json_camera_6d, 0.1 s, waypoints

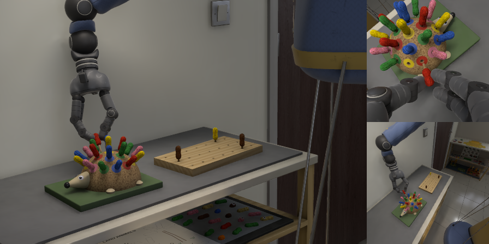R -233 32 1646, 17 97 -18, -98 19 10, 8, tips 0 -14 178, 15 14 178, -15 19 178. Base. Camera 1357, -3 -97 -25
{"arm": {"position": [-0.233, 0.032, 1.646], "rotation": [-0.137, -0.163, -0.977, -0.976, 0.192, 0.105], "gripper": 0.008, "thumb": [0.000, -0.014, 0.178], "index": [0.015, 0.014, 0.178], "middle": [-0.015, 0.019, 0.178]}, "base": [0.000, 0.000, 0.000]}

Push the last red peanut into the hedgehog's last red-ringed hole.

{"arm": {"position": [-0.227, 0.044, 1.642], "rotation": [-0.136, -0.161, -0.978, -0.976, 0.191, 0.104], "gripper": 0.000, "thumb": [0.000, -0.003, 0.173], "index": [0.015, -0.002, 0.171], "middle": [-0.015, 0.020, 0.178]}, "base": [0.000, 0.000, 0.000]}
